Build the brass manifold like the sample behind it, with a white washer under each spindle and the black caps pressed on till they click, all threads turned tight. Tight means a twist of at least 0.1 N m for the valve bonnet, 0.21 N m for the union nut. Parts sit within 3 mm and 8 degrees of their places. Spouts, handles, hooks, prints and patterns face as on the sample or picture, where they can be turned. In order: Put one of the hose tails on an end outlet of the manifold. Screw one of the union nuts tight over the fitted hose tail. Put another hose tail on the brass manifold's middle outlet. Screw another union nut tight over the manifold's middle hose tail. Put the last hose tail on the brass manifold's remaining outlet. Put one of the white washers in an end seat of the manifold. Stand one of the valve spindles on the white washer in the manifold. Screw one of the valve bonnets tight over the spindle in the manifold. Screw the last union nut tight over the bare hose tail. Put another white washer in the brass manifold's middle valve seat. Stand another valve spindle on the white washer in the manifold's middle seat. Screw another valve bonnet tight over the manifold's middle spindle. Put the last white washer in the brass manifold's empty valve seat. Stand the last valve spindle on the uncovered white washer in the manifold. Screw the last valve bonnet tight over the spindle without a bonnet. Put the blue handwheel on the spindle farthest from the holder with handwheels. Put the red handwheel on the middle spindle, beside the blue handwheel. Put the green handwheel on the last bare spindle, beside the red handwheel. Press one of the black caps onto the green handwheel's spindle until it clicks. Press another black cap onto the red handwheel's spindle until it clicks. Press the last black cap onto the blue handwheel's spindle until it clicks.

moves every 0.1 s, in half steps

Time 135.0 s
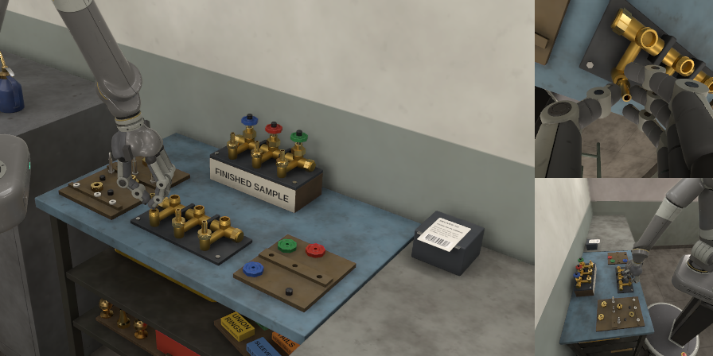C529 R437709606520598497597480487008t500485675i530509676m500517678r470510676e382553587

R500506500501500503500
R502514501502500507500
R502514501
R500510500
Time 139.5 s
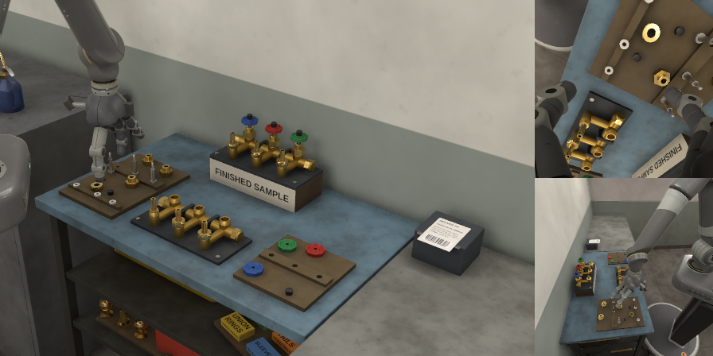C529 R408700634500600499509501600112t500428676i530624657m500563678r470625657e386551580

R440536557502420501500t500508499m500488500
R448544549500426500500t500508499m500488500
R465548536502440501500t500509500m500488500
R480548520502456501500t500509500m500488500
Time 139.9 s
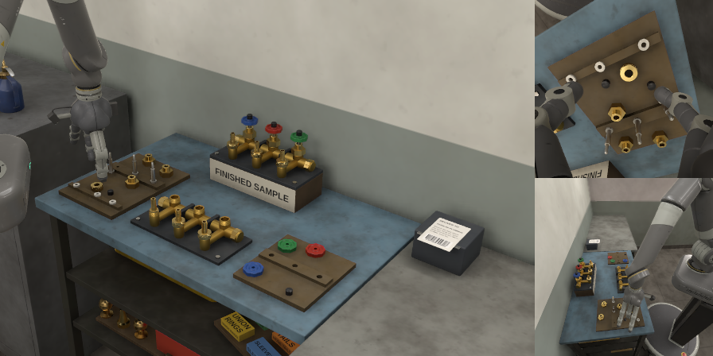C529 R397708644500600499458501591091t500436676i530625657m500550678r470625657e390558591

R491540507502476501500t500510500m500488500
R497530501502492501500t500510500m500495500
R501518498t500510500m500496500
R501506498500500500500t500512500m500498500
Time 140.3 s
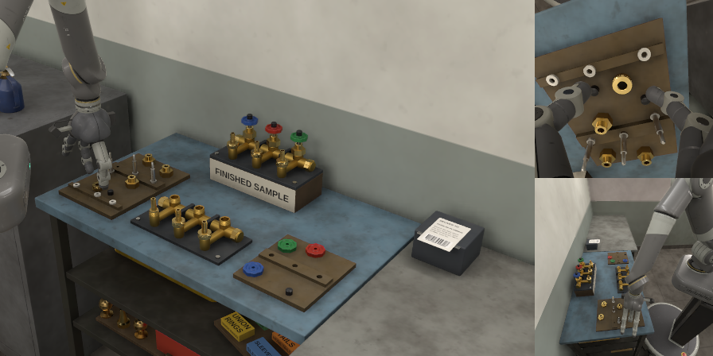C529 R395717646500600500444500583068t500447676i530624657m500539678r470625657e392562596

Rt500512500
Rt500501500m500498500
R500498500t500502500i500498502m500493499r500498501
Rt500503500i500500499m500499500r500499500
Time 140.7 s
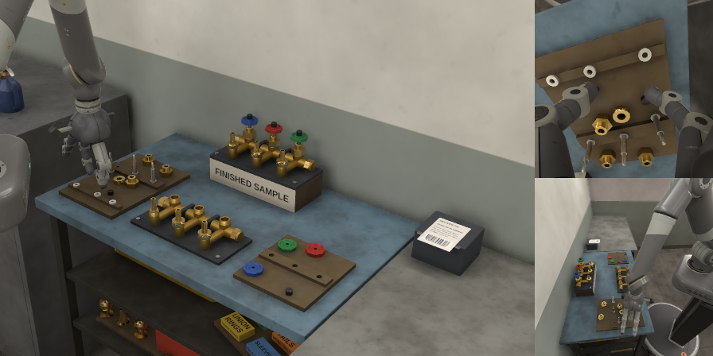C529 R395717646500600500444500583058t500455676i530624657m500536678r470624658e392562596

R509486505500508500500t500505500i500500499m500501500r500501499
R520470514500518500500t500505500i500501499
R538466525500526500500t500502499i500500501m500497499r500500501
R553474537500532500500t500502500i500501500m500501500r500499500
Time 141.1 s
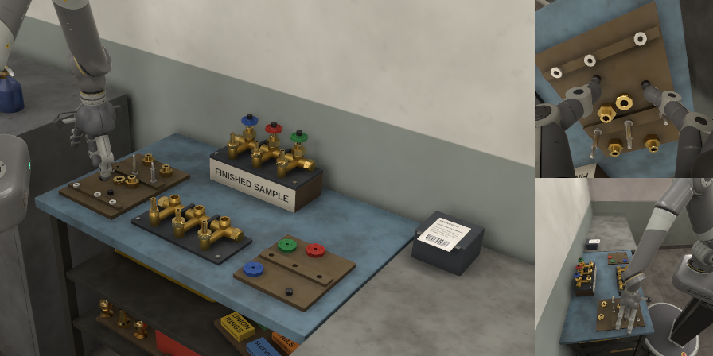C529 R398712648500600500452500587054t500459676i530625657m500536678r470625656e392561594

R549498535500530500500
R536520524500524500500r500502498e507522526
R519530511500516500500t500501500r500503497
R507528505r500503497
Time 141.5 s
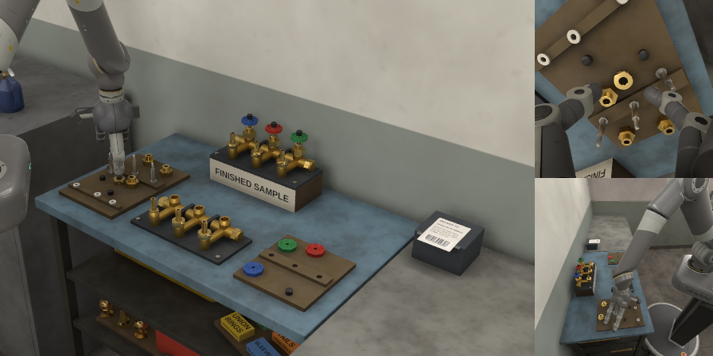C529 R408714655499600499472500596053t500460676i530625657m500536678r470621660e395565599

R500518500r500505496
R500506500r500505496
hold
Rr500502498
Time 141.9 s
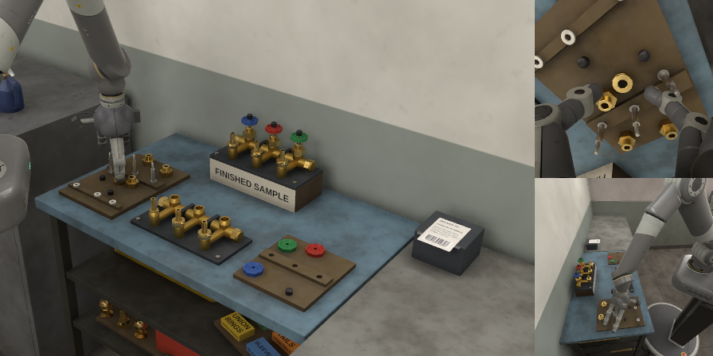C529 R408717655500600500472500596053t500461676i530625657m500536678r470624658e395566600

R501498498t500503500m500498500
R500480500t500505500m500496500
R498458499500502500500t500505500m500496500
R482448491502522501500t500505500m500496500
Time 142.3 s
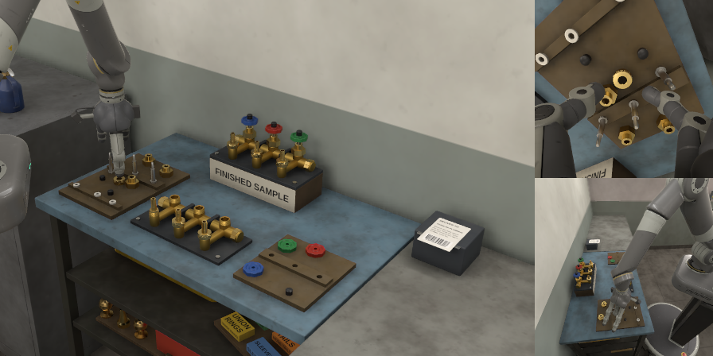C529 R408712655500600500472500596046t500464676i530625657m500533678r470624657e394564597

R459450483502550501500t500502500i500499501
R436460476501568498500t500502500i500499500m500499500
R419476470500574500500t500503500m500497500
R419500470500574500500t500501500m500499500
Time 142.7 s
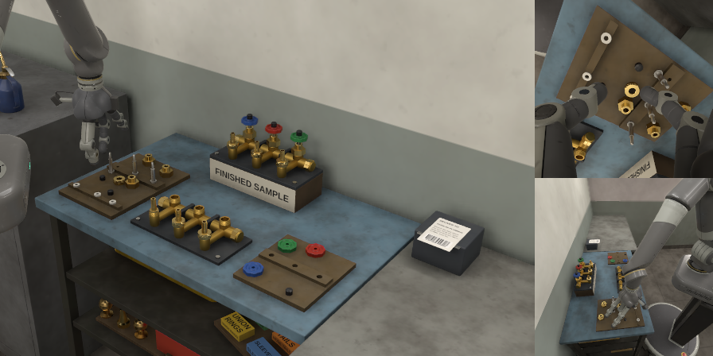C529 R395703650500600501520499598041t500467676i530621660m500531678r470625657e381555591

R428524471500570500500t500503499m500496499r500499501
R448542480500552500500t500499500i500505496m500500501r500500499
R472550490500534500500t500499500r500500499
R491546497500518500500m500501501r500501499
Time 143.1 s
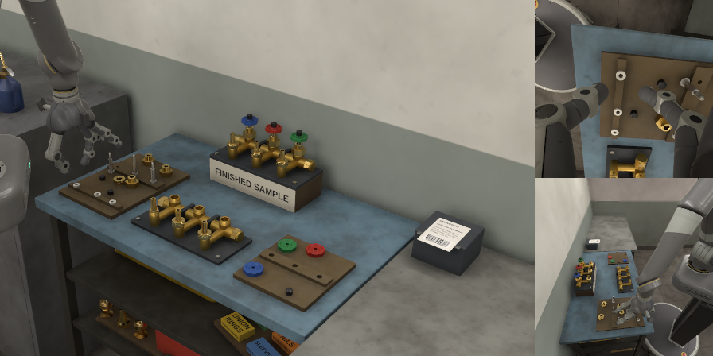C529 R383710646501600501555498583038t500468675i530620661m500529678r470623658e373557596

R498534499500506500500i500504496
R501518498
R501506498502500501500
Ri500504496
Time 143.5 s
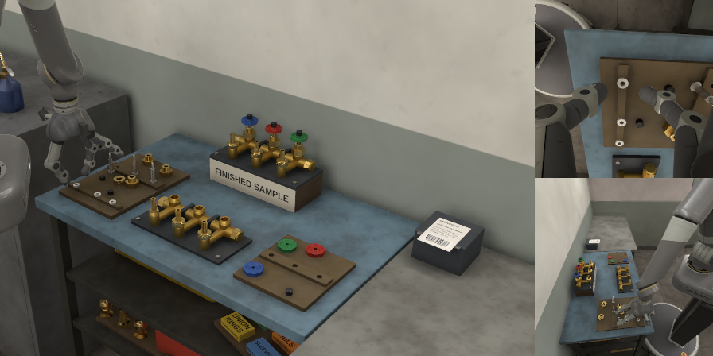C529 R383716645501600501560498580039t500468676i530622660m500530678r470625656e373559600

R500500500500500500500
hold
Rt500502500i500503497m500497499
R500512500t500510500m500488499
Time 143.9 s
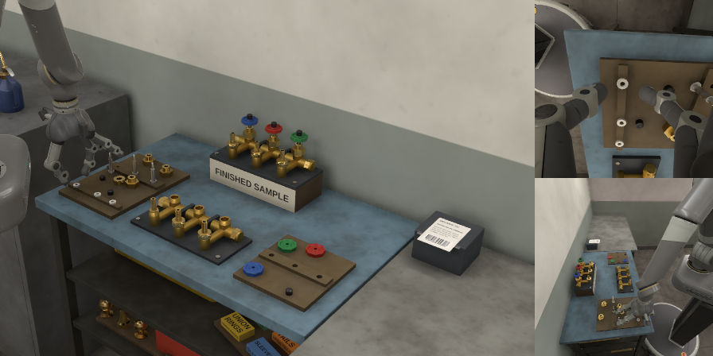C529 R383717645501600501560498580038t500468676i530622659m500529678r470625657e373559600

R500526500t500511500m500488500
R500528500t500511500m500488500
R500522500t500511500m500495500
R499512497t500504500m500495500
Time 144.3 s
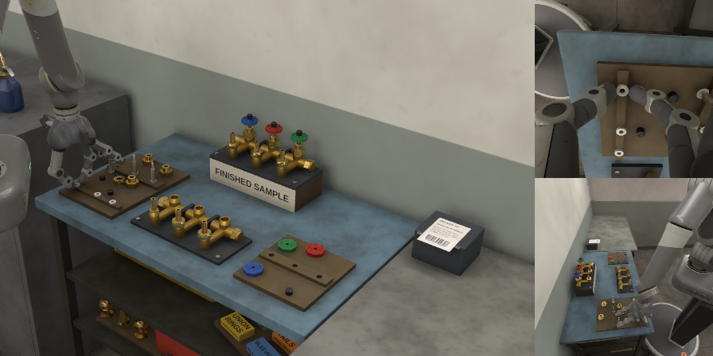C529 R383722646501600501560498580015t500478676i530621660m500517678r470625657e374563604

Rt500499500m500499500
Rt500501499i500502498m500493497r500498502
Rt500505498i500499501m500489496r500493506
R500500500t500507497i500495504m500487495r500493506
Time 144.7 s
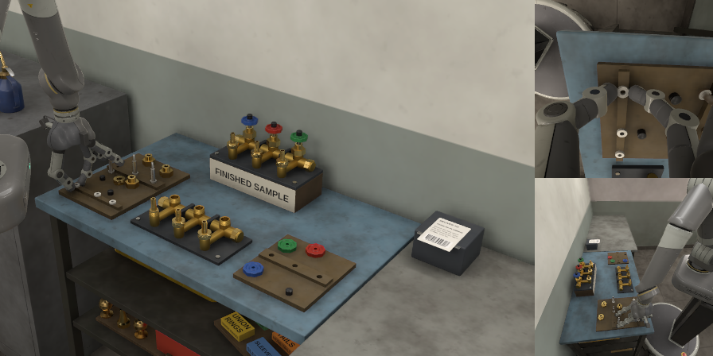C529 R382722645501600501560498580013t500480676i530620661m500516678r470624658e374563605

Ri500493506m500489496r500492506
Rt500507497i500492506r500492506
Rt500505499i500493505m500493498r500492506
Rt500502500i500497502m500496499r500492505
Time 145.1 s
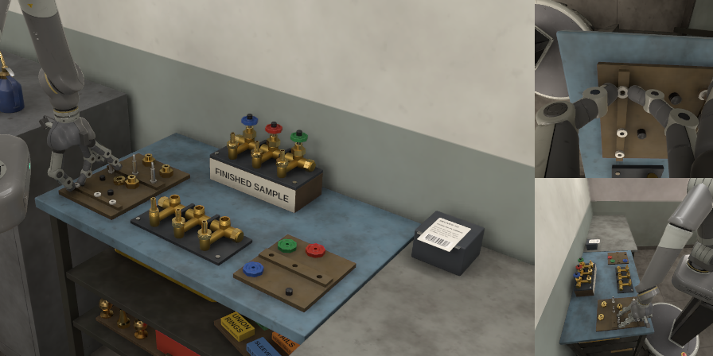C529 R382722645501600501560498580011t500480675i530610669m500515678r470613666e374563605

R500484500i500503497m500497499r500493505
R502464501i500507495r500496502
R506440496500502500500t500503499i500508494r500499500
R516422491500506500500i500508494r500502498
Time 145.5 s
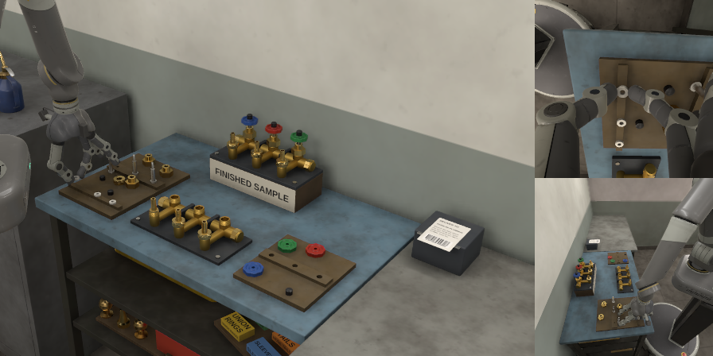C529 R383715645501600502561498579013t500479676i530610669m500515678r470606670e373558598

R539424480500510500500
R563438468500512500500
R579456459500512500500
R587472456497514501500
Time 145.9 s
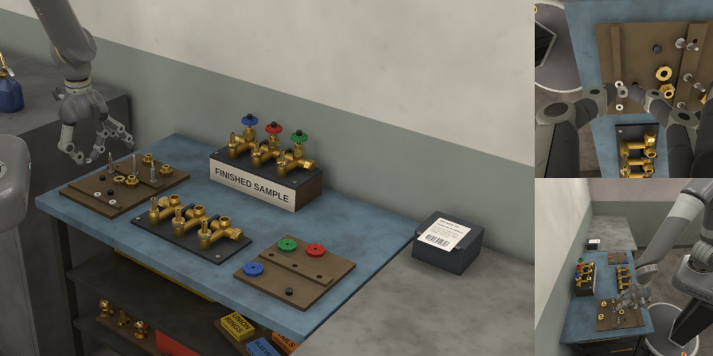C529 R393701640502600502566497575013t500480676i530611668m500515678r470609668e376550584

R589482456498514499500i500505496r500502500
R591490457500512500500
R590496454500512500500
R590498454499512497500r500501499
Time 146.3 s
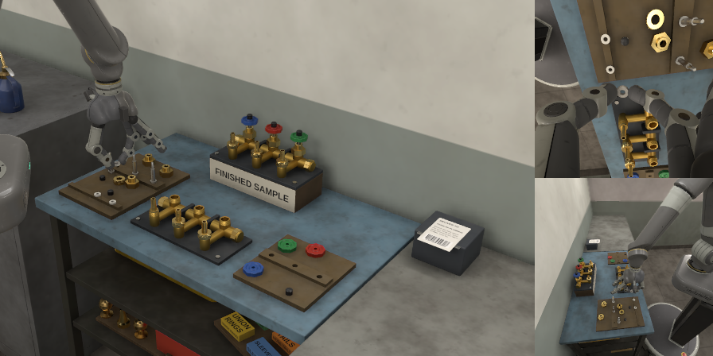C529 R416698629501600502574498567013t500480676i530612667m500515678r470611668e382549578

R590502454499512497500r500503497
R590504454500512500500
R591508455500510500500r500499500
R591510455501510498500
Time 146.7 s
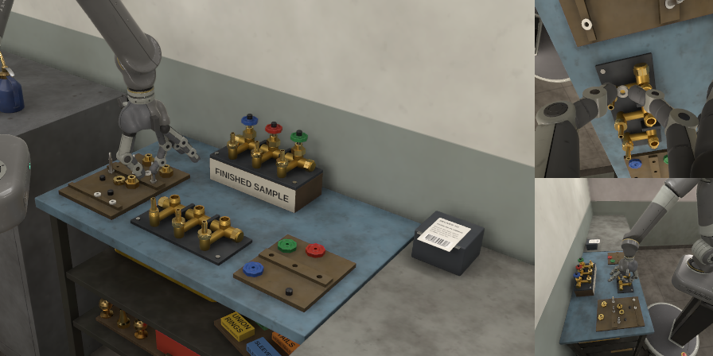C529 R434698620501600502579498561013t500480676i530612667m500515678r470613666e391551576

R590512454501512498500
R590512454499512497500
R590516454499512497500
R587518456501512498500
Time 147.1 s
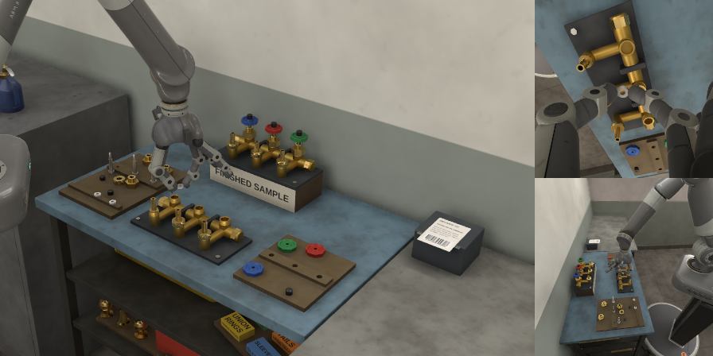C529 R456702608502600501585497553013t500480676i530612667m500515678r470611667e402555576

R584520457501512498500
R582522458501512498500
R571524465501512498500
R558524470500510500500
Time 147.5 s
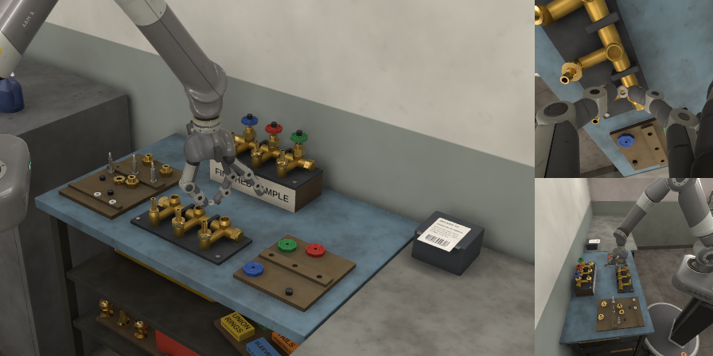C529 R474707599503600502590497544013t500480676i530612667m500515678r470611667e413562574

R540522479500508500500
R526520486501508498500
R513512494
R504504500499502497500
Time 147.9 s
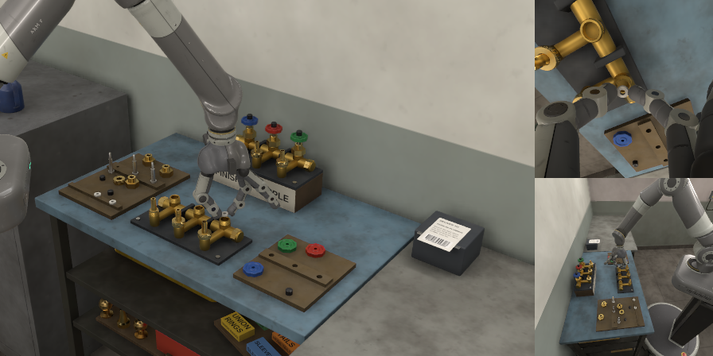C529 R481711596503600502592497539013t500480676i530612667m500515678r470611667e419566574

hold
hold
R500504500497500509500e508512514
R501506503491500518500
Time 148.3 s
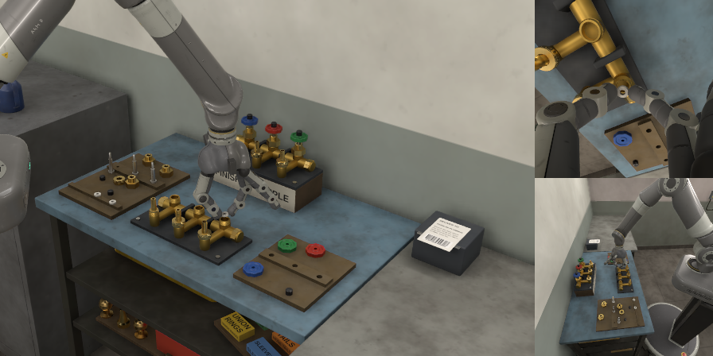C529 R481711596500600500592500539013t500480676i530612667m500515678r470611667e420567576

R503508503493500512500
R502506501
hold
hold
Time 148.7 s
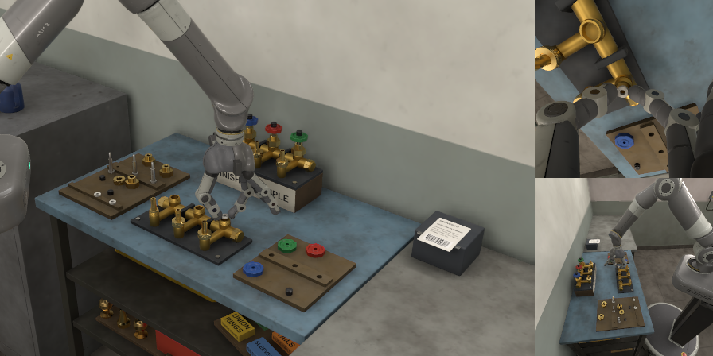C529 R481713596495600497592506539013t500480676i530612667m500515678r470611667e422570578

hold
R499502502500502500500i500503497m500498499
R499504502500504500500t500501500i500501499m500499500
Rt500499500i500501500m500501500
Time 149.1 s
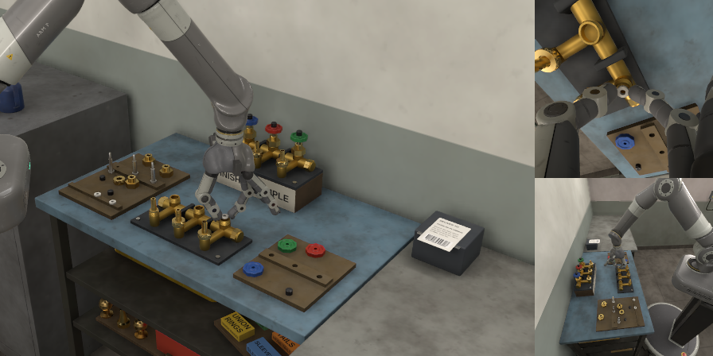C529 R481713597495600497592506538013t500480676i530610669m500516678r470611667e422570579

R500502500t500497500m500502500
Rt500496500m500503500
R498498499t500495500i500501500m500504500
R500486500500502500500i500507495m500506500r500507496
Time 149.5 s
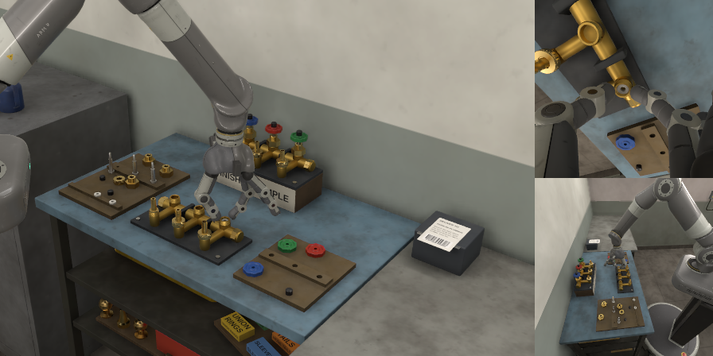C529 R481713597495600497593506537018t500477676i530612667m500518678r470611667e422570579

R497470501500508500500i500509493r500510493
R488456508501522498500i500507494r500510492
R479452518501536496500i500506495
R471460526502542494500i500505496m500501500r500503497
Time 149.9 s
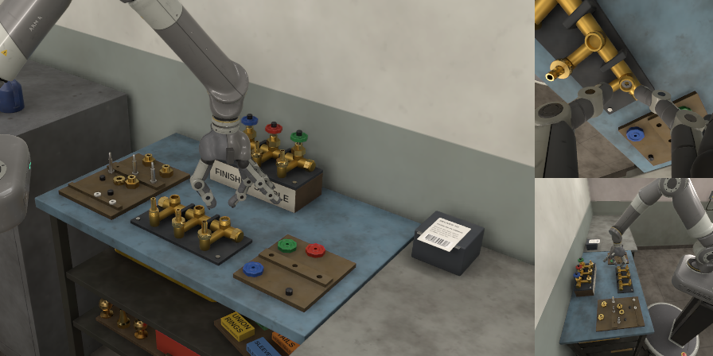C529 R479705599496600499598504522027t500474676i530621661m500523678r470618662e415565578

R469474525502544494500r500506495
R473488520501540496500
R481496516499534497500i500502498r500507493
R490500509499520497500r500503497
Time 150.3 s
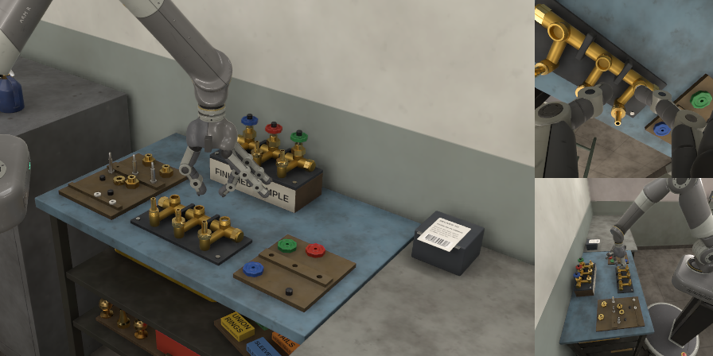C529 R473701603500600500600500491027t500474676i530623659m500524678r470623659e408561581

Rr500502498
Ri500503497
Rr500505496
hold
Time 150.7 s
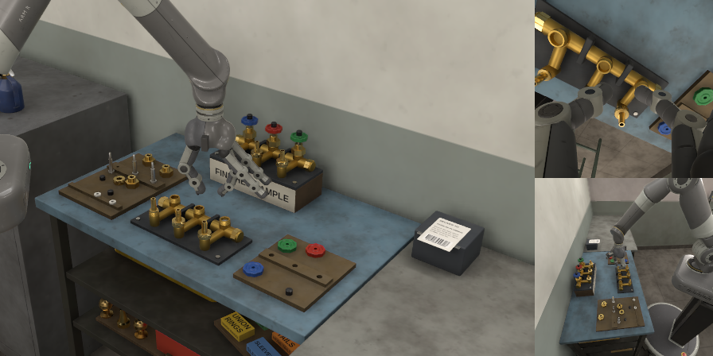C529 R473701604500600500599500488027t500474676i530623659m500524678r470622659e407561582

Rt500491503i500498501m500510503r500498501
Rt500469507i500487509m500530506r500486511
Rt500448504i500476515m500551503r500474518
Rt500444497i500480512m500551498r500471517
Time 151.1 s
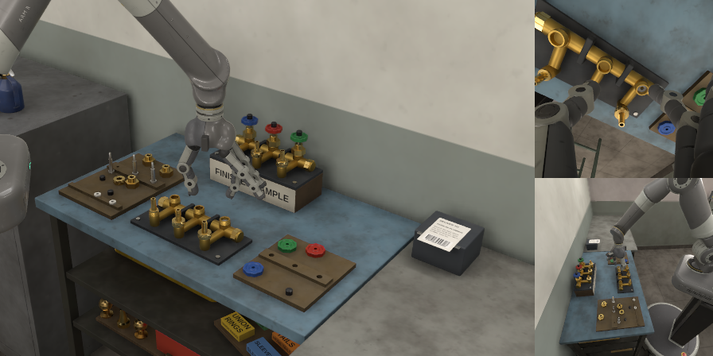C529 R473701604500600500599500488081t500448683i530606671m500553684r470612667e407561582

Rt500462494i500489505m500534495
Rt500478494i500499500m500519495r500489505
Rt500489496i500504497m500509497
Ri500505496
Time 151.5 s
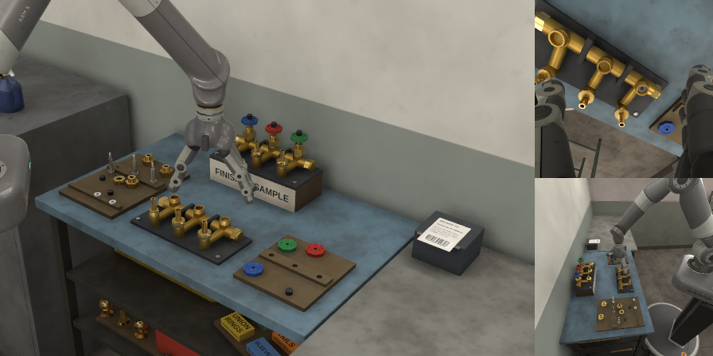C529 R473701604500600500599500488152t500409677i530589681m500589679r470591678e407561582

R497496503t500502499i500497498m500498499r500495500
R482486515t500511499i500489497m500489499r500488500
R463478531501500498500m500489499r500489499
R441480550500500496500t500509499i500495497m500489499r500489499
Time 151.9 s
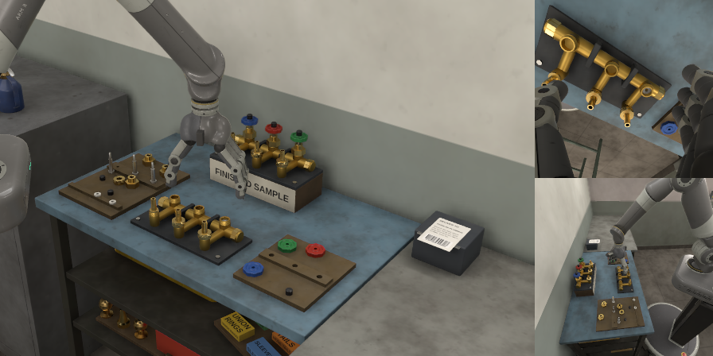C529 R468698607501600500599499488139t500417677i530578679m500580678r470580678e403559582

R427484565500500496500t500508499i500491499m500488500r500489500
R421490569500500496500t500507500i500488500m500487500r500487500
R421494569499500497500t500507500i500488500m500487500r500487500
R421496569499500497500t500507500i500488500m500488500r500488500
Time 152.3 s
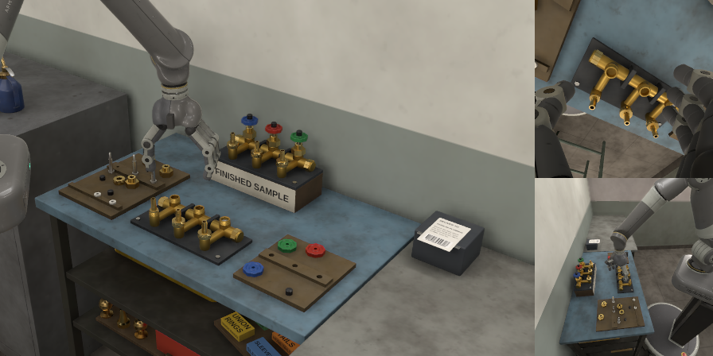C529 R452696622505600500599495488116t500425676i530567678m500565678r470565678e391555585

R419500568499500497500t500508499i500488500m500487500r500488500
R418502570500500496500t500508499i500488500m500487500r500487500
R420502571t500509500i500488500m500488500r500488500
R421504569501500498500t500510500i500488500m500488500r500488500
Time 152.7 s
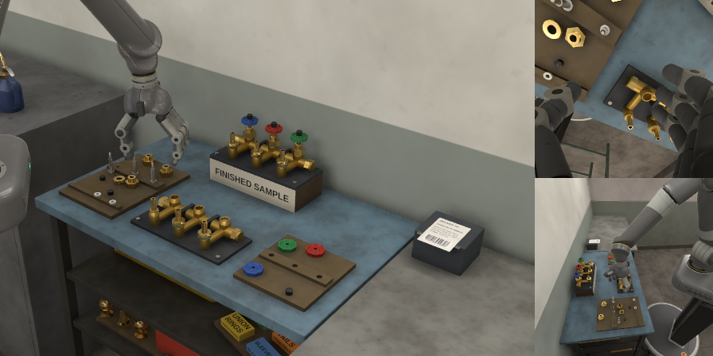C529 R434696638508600499599492488092t500434676i530553678m500550678r470550678e381555591

R421506569501500498500t500511500i500488500m500488500r500488500
R421508569500500496500t500512500i500488500m500488500r500488500
R421510569t500511500i500488500m500488500r500488500
R422514567501498498500t500512500i500488500m500490500r500490500
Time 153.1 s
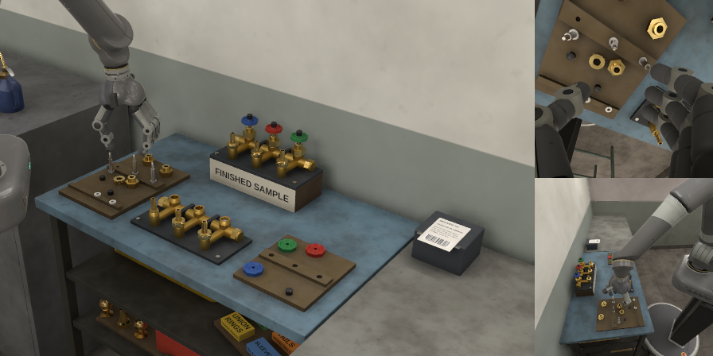C529 R416698653510599498599490488066t500447676i530538678m500536678r470536678e371557597

R428518561501498496500t500512500i500495500m500495500r500495500
R437520554501500496500t500512500i500495500m500497500r500496500
R450522543501500498500t500512500i500497500r500498500
R468524529501500498500t500512500
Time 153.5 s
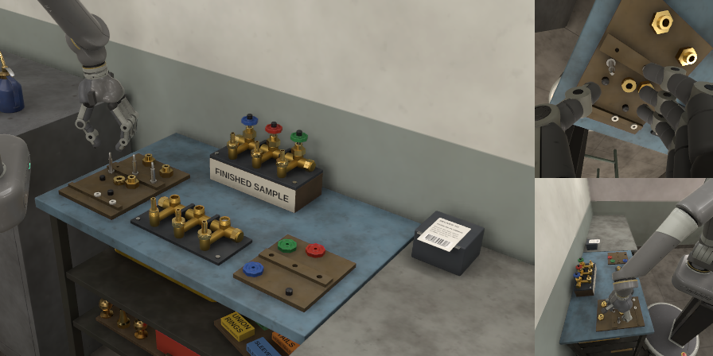C529 R402702665513599498598487488046t500460676i530531678m500530678r470530678e363562605

R481524516501500498500t500502500i500498500m500498500r500498500
R491514507t500503500i500499500m500499500r500499500
Rt500503499i500499500
Rt500507498i500497499m500498499r500498499
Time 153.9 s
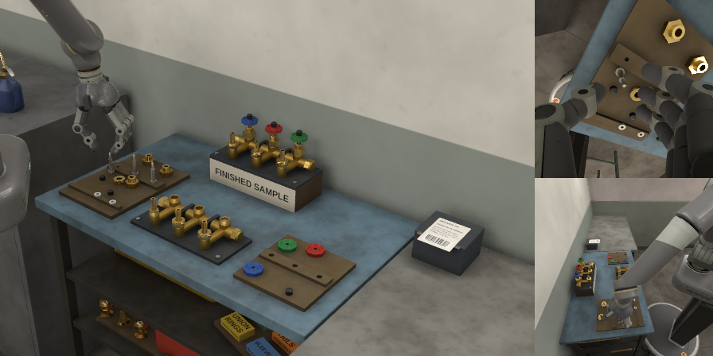C529 R399706668514599498598486488040t500465676i530529678m500529678r470528678e362565608

R501498498500500500500t500502500i500499500m500500501r500500501
Rt500504500i500498500m500498500r500498500
R500504500t500502501i500497501m500497501r500497501
R500520500t500511500i500489500m500489500r500489500
